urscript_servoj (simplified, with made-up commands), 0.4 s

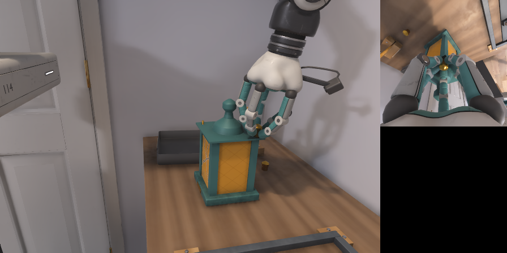R joints 7 39 94 9 57 168, 597 -32 175, -14 15 -98, -99 0 15, 18, tips 0 -18 147, 16 -5 148, 10 14 148, -10 13 147, -16 -5 147. Torso joints 768. Base. Camera 369 -463 342, 19 92 -34, 98 -19 1
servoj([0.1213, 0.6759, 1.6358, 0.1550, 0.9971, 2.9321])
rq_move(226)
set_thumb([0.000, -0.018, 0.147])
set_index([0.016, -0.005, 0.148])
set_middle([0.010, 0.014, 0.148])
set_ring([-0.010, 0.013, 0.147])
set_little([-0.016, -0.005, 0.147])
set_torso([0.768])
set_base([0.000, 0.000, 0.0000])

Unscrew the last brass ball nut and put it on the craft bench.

servoj([0.1204, 0.6772, 1.6355, 0.1521, 0.9981, 2.4638])
rq_move(253)
set_thumb([0.000, -0.008, 0.143])
set_index([0.003, -0.001, 0.140])
set_middle([0.002, 0.002, 0.140])
set_ring([-0.002, 0.003, 0.141])
set_little([-0.006, -0.001, 0.141])
set_base([0.000, 0.000, 0.0001])
